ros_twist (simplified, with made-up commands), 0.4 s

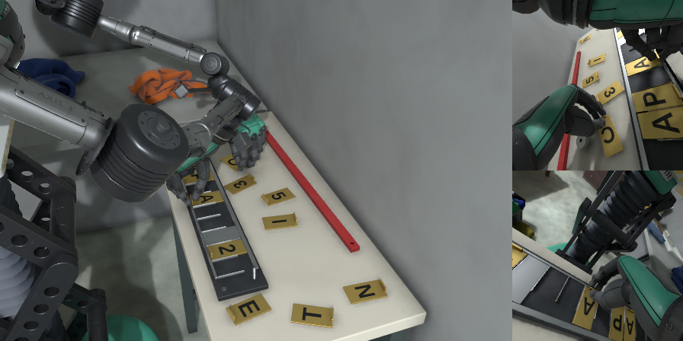R 337 7 28, -2 2 -100, -100 5 2, 1, tips 14 37 124, 24 53 125, 6 54 125, -10 42 56, -22 42 51. L 473 105 18, 0 -2 -100, -35 94 -2, 1, tips 15 -40 125, 24 -56 126, 6 -56 125, -10 -40 66, -21 -39 60. Camera 228 -741 608, 26 78 -57, 95 -32 0

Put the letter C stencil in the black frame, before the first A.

right_twist: {linear: {x: 0.000, y: 0.000, z: 0.000}, angular: {x: 0.00, y: 0.00, z: 0.00}}
right_gripper: {position: 0.012}
right_thumb: {thumb_x: 0.002, thumb_y: -0.016, thumb_z: 0.001}
right_index: {index_x: 0.000, index_y: 0.018, index_z: -0.001}
right_middle: {middle_x: 0.000, middle_y: 0.016, middle_z: 0.000}
right_ring: {ring_x: 0.000, ring_y: 0.001, ring_z: 0.008}
right_little: {little_x: -0.001, little_y: -0.005, little_z: 0.010}
left_twist: {linear: {x: 0.000, y: 0.000, z: 0.000}, angular: {x: 0.00, y: 0.00, z: 0.00}}
left_gripper: {position: 0.000}
left_thumb: {thumb_x: 0.005, thumb_y: -0.036, thumb_z: -0.014}
left_index: {index_x: -0.004, index_y: 0.015, index_z: -0.008}
left_middle: {middle_x: -0.002, middle_y: 0.014, middle_z: -0.007}
left_ring: {ring_x: 0.000, ring_y: 0.000, ring_z: -0.008}
left_little: {little_x: 0.001, little_y: 0.000, little_z: -0.006}
